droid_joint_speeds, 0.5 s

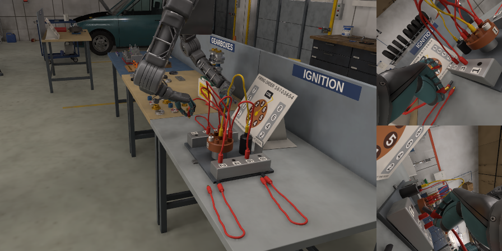R joints -12 30 -116 80 -132 -54 90, -169 40 934, 48 65 -59, -26 75 61, 10, tips 17 35 124, 21 61 125, 4 60 124, -13 56 122. L joints 26 27 -100 102 -97 75 62, 0 29 925, -36 -20 -91, 93 -15 -34, 10, tips 15 -36 124, 21 -61 125, 4 -61 125, -12 -56 122. Torso joints 603. Base. Camera 101 1534 1500, -6 -92 -39, -100 6 2

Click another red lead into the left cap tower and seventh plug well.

[0.21, -0.05, -0.11, 0.06, -0.29, 0.18, -0.29, 1.00, 0.000, 0.000, 0.000, 0.000, 0.000, 0.000, 0.000, 0.000, 0.000, 0.000, 0.000, 0.000, 0.02, 0.17, 0.03, -0.08, 0.32, 0.22, -0.86, 1.00, 0.000, 0.000, 0.000, 0.000, 0.000, 0.000, 0.000, 0.000, 0.000, 0.000, 0.000, 0.000, 0.000, 0.000, 0.000, 0.000]
